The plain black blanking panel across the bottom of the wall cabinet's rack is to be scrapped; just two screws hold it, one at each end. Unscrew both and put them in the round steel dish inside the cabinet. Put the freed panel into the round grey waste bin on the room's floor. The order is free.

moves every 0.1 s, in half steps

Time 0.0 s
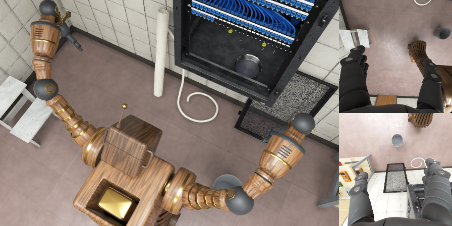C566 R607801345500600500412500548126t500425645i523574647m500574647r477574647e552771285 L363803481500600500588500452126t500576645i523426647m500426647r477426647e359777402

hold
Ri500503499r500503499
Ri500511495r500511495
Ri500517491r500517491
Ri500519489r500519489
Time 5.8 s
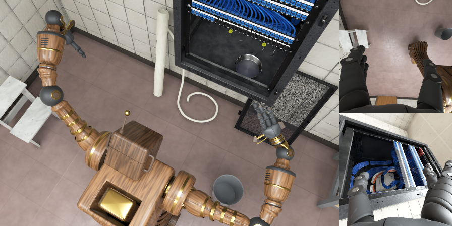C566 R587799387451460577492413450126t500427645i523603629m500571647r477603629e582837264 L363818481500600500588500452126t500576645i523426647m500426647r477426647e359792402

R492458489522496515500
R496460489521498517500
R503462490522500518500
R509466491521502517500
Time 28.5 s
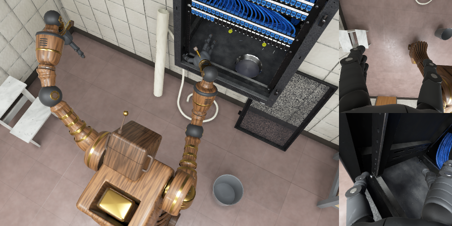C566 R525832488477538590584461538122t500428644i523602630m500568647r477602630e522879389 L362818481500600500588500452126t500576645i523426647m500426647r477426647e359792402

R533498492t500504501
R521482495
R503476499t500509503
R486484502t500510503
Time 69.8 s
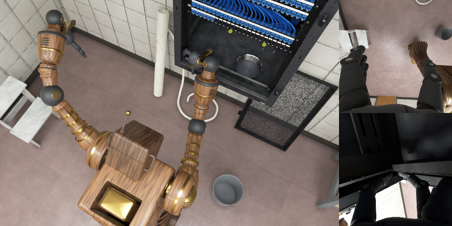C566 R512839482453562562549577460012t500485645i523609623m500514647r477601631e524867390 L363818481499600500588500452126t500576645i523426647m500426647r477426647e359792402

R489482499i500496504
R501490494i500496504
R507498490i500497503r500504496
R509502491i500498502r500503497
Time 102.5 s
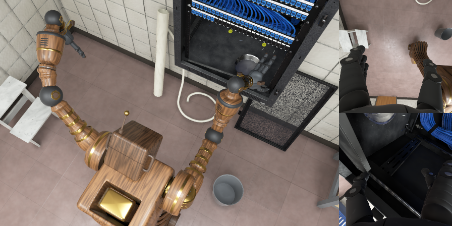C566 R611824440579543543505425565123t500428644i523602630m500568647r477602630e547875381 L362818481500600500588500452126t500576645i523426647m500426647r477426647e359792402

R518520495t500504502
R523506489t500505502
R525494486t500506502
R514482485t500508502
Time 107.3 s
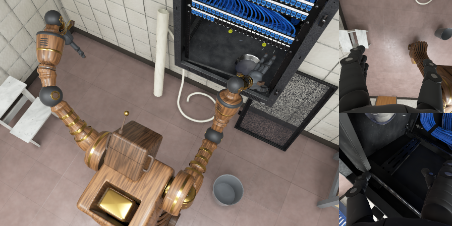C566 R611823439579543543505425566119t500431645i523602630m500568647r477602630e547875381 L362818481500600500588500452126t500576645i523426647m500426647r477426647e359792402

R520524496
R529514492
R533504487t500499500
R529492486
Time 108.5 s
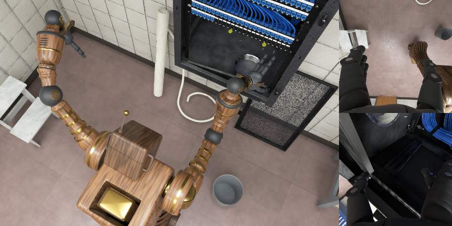C566 R612826440579544543506425566122t500429645i523602630m500568647r477602630e547877380 L362818481500600500588500452126t500576645i523426647m500426647r477426647e359792402

R529496483t500505501 L504496497
R515480483t500507502
R497474487t500509503
R485488490t500510503
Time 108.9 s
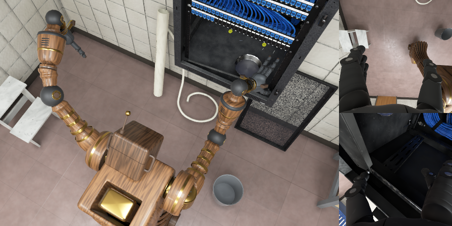C566 R615824436579543543506425565122t500429644i523602630m500568647r477602630e550876379 L363817481499600500588500452126t500576645i523426647m500426647r477426647e359792402

R482506491
R490510493t500502501
Rt500497499
Rt500496499
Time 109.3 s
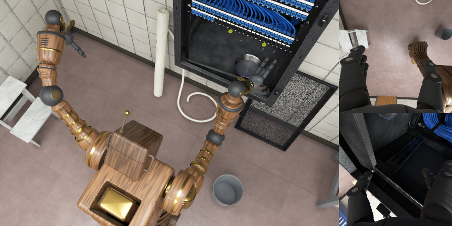C566 R612825435579543543505424565117t500434646i523602630m500568647r477602630e549878379 L363818481500600500588500452126t500576645i523426647m500426647r477426647e359792402

R501500498
Rt500498499
hold
R500494509 L500500500
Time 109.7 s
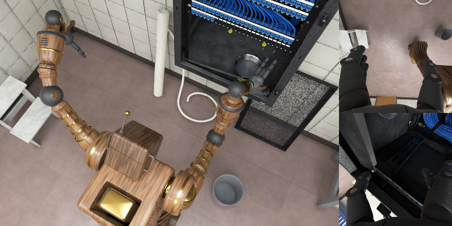C566 R612825435579543543505424565120t500431645i523602630m500568647r477602630e549878379 L363818481500600500588500452126t500576645i523426647m500426647r477426647e359792402

R501484525
R497488528
R493506519
R497520510
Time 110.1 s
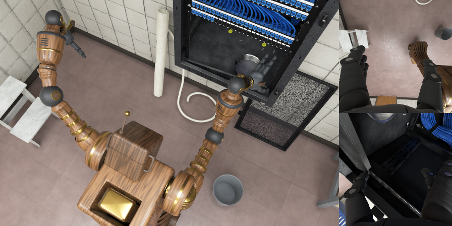C566 R612824439579543543505425566124t500426643i523602630m500568647r477602630e547875381 L363818481500600500588500452126t500576645i523426647m500426647r477426647e359792402

R510522503t500505502
R521514493t500505502
R527500486t500506502
R521488484t500508503
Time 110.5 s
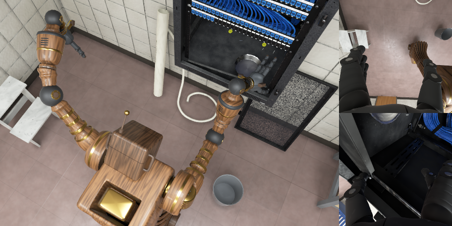C566 R614827438579544543506425566126t500425643i523602630m500568647r477602630e549877379 L363818481500600500588500452126t500576645i523426647m500426647r477426647e359792402

R505476485
R489476499t500511504
R480484517t500509503
R481500524t500508502
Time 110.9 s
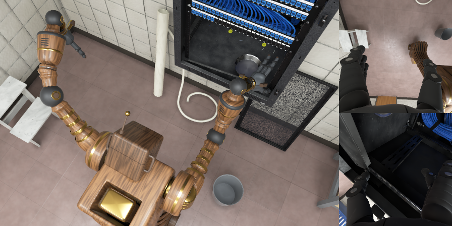C566 R613822437579543543506425566121t500429645i523602630m500568647r477602630e548874380 L363818481500600500588500452126t500576645i523426647m500426647r477426647e359792402

R488516519t500508502
R503526508
R515526501t500505501
R525518495t500504501
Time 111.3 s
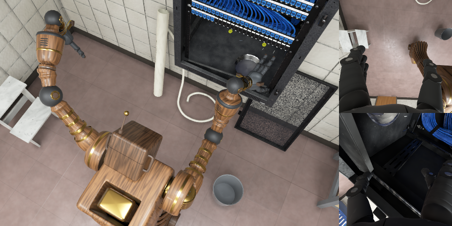C566 R611825439579544542506425566117t500434646i523602630m500568647r477602630e547876380 L362818481500600500588500452126t500576645i523426647m500426647r477426647e359792402

R532506489t500502501
R531496486
R526486484t500499500
R519486489
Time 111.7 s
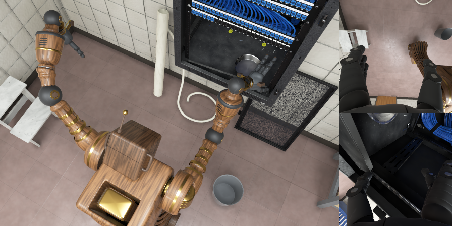C566 R612823438579544542508424565116t500435646i523602630m500568647r477602630e549874380 L361818481500600500588500452126t500576645i523426647m500426647r477426647e359792402

R507496508t500498500 L510494494
R492506521t500497500
R488520521t500498500
R497528514t500498500 L498504508
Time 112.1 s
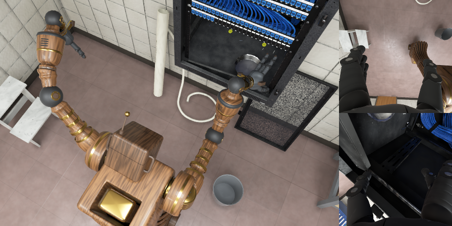C566 R611823439579544543506425566118t500433646i523602630m500568647r477602630e547874381 L362818480500600500588500452126t500576645i523426647m500426647r477426647e359792402

R514528503t500498499
R527518491t500498499
R532506485
R525488481
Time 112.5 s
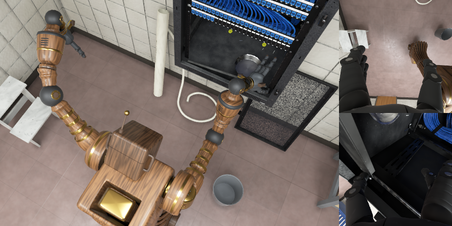C566 R614827438579544542507425566126t500425643i523602630m500568647r477602630e549877379 L363818481500600500588500452126t500576645i523426647m500426647r477426647e359792402

R505474485t500506502 L501498498
R487474498t500507502
R479484516t500507502
R482500522t500506502
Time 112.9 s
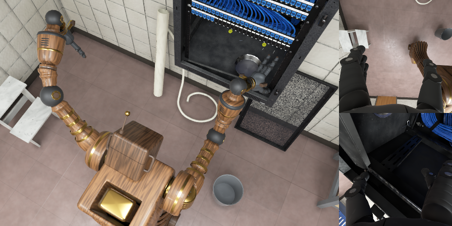C566 R613822438579543543505425565123t500428644i523602630m500568647r477602630e548874380 L363818481500600500588500452126t500576645i523426647m500426647r477426647e359792402

R489518517t500506502
R504528506t500505502
R515526496
R522514491
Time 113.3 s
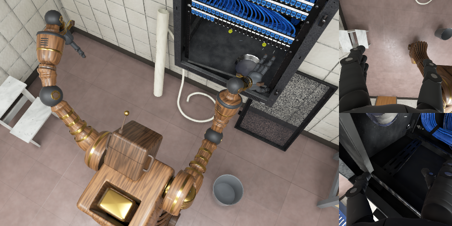C566 R611826439579544543506425566118t500432645i523602630m500568647r477602630e547877380 L362818481500600500588500452126t500576645i523426647m500426647r477426647e359792402

R530504488
R530492484t500502501
R523482480t500502501 L508496497
R516480486t500502501
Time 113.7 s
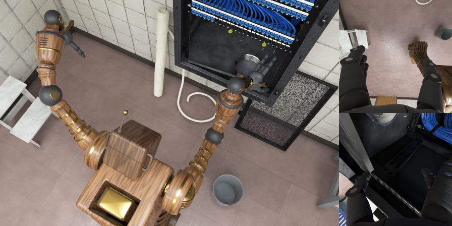C566 R611824438579545543508424565120t500431645i523602630m500568647r477602630e548875380 L361819482500600500588500452126t500576645i523426647m500426647r477426647e359792402

R509488500
R497506514
R491518518
R496526513 L496504507
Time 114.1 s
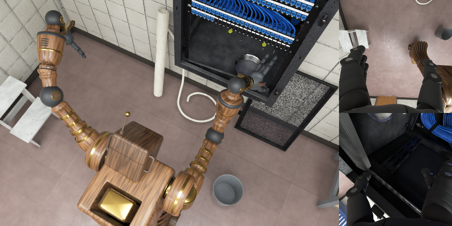C566 R611823439579544543506425565119t500432646i523602630m500568647r477602630e547874381 L363818480500600500588500452126t500576645i523426647m500426647r477426647e359792402

R512528504t500501500
R527518491t500500499
R532504485
R527490482t500501500
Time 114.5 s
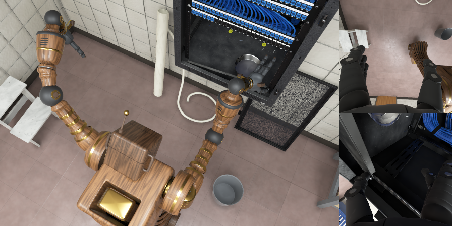C566 R613827439579544543507425565124t500427643i523602630m500568647r477602630e548877379 L362818481500600500588500452126t500576645i523426647m500426647r477426647e359792402

R512476484t500505502
R495482488t500508503
R485500490t500507503
R486512493t500504502
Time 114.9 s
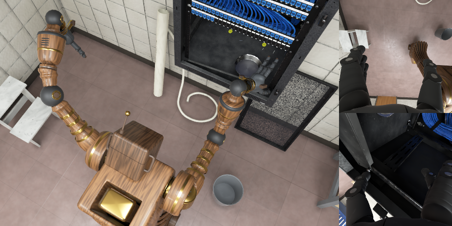C566 R614824436579543543506424565120t500431645i523602630m500568647r477602630e549877379 L363817481499600500588500452126t500576645i523426647m500426647r477426647e360792402

R494508495t500499500
L502498496
hold
hold
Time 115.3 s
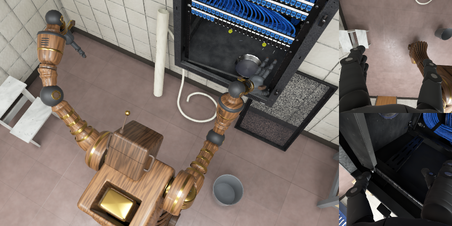C566 R612825435579543543505424565119t500431645i523602630m500568647r477602630e549878379 L363818481500600500588500452126t500576645i523426647m500426647r477426647e359792402

hold
R500488518
R500482531
R495496524
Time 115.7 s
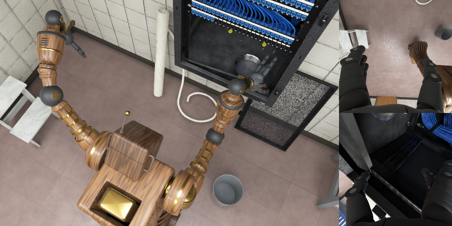C566 R612823438579543543506425566124t500427644i523602630m500568647r477602630e548875380 L363818481500600500588500452126t500576645i523426647m500426647r477426647e359792402

R493514514
R504524504t500505502
R517520497t500505502
R525508490t500505502
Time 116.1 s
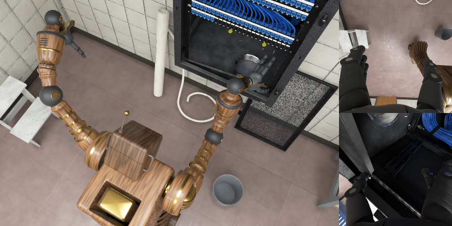C566 R612826439579544543506425566123t500427644i523602630m500568647r477602630e547877380 L362818481500600500588500452126t500576645i523426647m500426647r477426647e359792402

R526494484t500506502
R515480483t500508502
R496472489t500510503
R483478507t500511503
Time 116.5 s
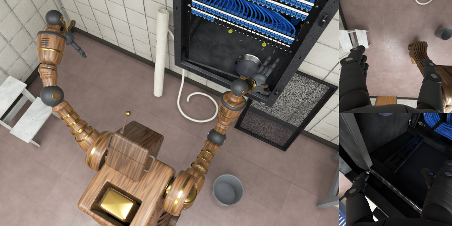C566 R615825436579543543506425565124t500426644i523602630m500568647r477602630e549875379 L363817481499600500588500452126t500576645i523426647m500426647r477426647e359792402

R480490522t500509503
R485508522t500508502
R496524513t500507502
R509526504
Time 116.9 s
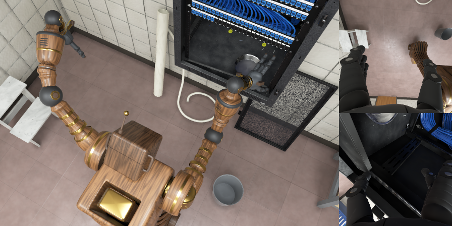C566 R611824439579543543506425566119t500432645i523602630m500568647r477602630e547875381 L362818481500600500588500452126t500576645i523426647m500426647r477426647e359792402

R520522496t500505502
R527510491
R531500486t500502501
R529490483t500501500
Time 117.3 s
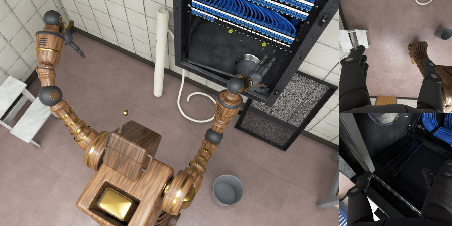C566 R611825439579544543507425565116t500434646i523602630m500568647r477602630e548876380 L361818481500600500588500452126t500576645i523426647m500426647r477426647e359792402

R522482482t500500501
R513482491t500500501
R504484500t500501501 L505492489
R500498500t500503501
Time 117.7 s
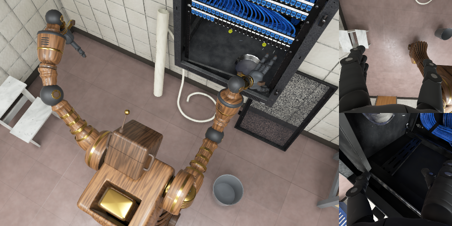C566 R611823439579544542508424564121t500430645i523602630m500568647r477602630e547874381 L363818481500600500588500452126t500576645i523426647m500426647r477426647e359792402

R501518503t500503500 L502498496
R507526504
R518524500
R527510491
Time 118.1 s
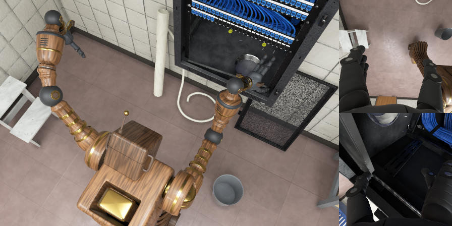C566 R611826439579544543506425565119t500432645i523602630m500568647r477602630e547877380 L362818481500600500588500452126t500576645i523426647m500426647r477426647e359792402

R530496484t500500501
R523482480t500501501
R512472479
R496476498t500509503
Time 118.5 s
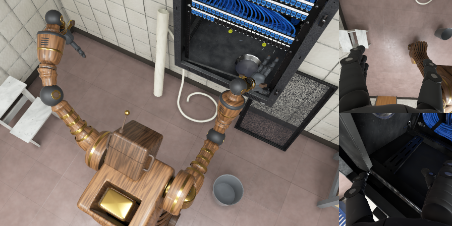C566 R614824437579544543507424565124t500426644i523602630m500568647r477602630e549875379 L363818481500600500588500452126t500576645i523426647m500426647r477426647e359792402

R484492519t500508502
R482508522t500507502
R489522517
R506526505t500506502
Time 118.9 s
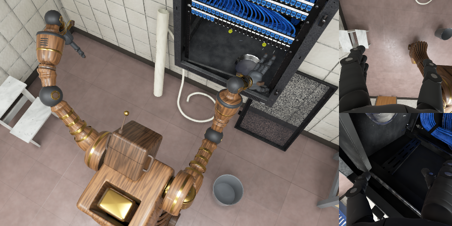C566 R610824440579543543505425566120t500431645i523602630m500568647r477602630e547875381 L362818481500600500588500452126t500576645i523426647m500426647r477426647e359792402

R521520493
R527508486t500504501
R530498484
R525486481t500501500
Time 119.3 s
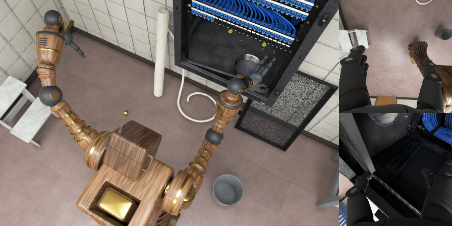C566 R611826439579545543507424565118t500433645i523602630m500568647r477602630e548877379 L361818481500600500588500452126t500576645i523426647m500426647r477426647e359792402

R519478480
R512480490t500501501 L511492492
R504484500t500501501
R498496499
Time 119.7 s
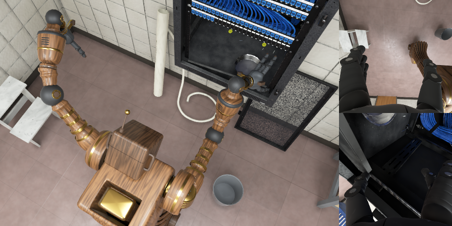C566 R612824440579544543508424564122t500428644i523602630m500568647r477602630e547874381 L363818482500600500588500452126t500576645i523426647m500426647r477426647e359792402

R499510497t500505502
R507522499t500504501
R518520495 L503502504
R527510491 L505500503
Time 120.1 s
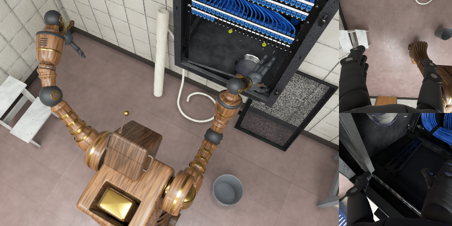C566 R611825439579543543506424565118t500432646i523602630m500568647r477602630e547877380 L362818481500600500588500452126t500576645i523426647m500426647r477426647e359792402

R530498484
R523482480t500502501
R512472477
R496480476
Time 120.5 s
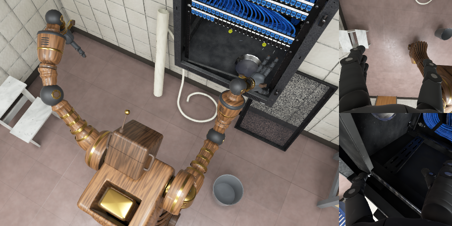C566 R614824437579544543507424565125t500426643i523602630m500568647r477602630e549876379 L363818482500600500588500452126t500576645i523426647m500426647r477426647e359792402

R486504484t500509503
R488510496t500503501
Rt500499500
hold
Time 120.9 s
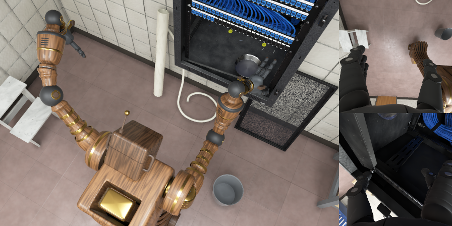C566 R612825435579543543505424565118t500433646i523602630m500568647r477602630e549878379 L362818482500600500588500452126t500576645i523426647m500426647r477426647e359792402

Rt500498499
R501498494
hold
R497494510
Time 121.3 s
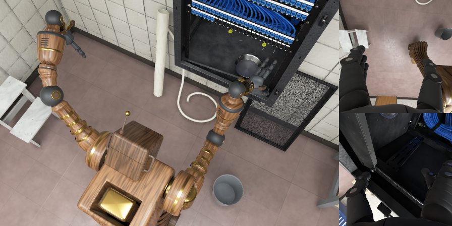C566 R612825434579543543505424565120t500431645i523602630m500568647r477602630e549878379 L363818481500600500588500452126t500576645i523426647m500426647r477426647e359792402

R497484528
R497488530
R496506518
R501522507
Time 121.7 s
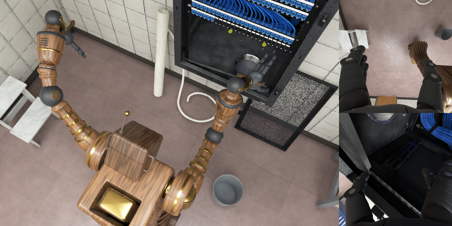C566 R611823439579543543505425566123t500428644i523602630m500568647r477602630e547875381 L362818481500600500588500452126t500576645i523426647m500426647r477426647e359792402

R513524500t500504502
R521514493
R526500484
R520486481t500505502
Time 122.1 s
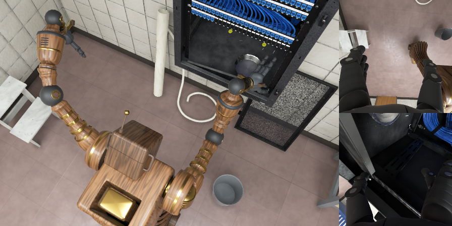C566 R613827439579544543507425565124t500426644i523602630m500568647r477602630e549878379 L362818482500600500588500452126t500576645i523426647m500426647r477426647e359792402

R507472481t500507502
R489470495t500510503
R481482515t500510503
R481500524t500508502
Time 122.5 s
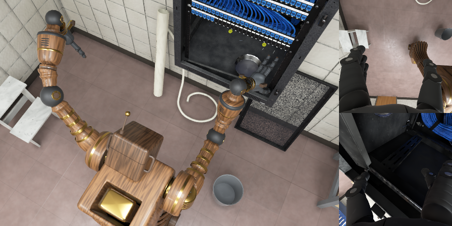C566 R613822437579543543506425565122t500429645i523602630m500568647r477602630e548874380 L363817481500600500588500452126t500576645i523426647m500426647r477426647e359792402

R488518519t500508502
R503528508
R516524499
R524514492
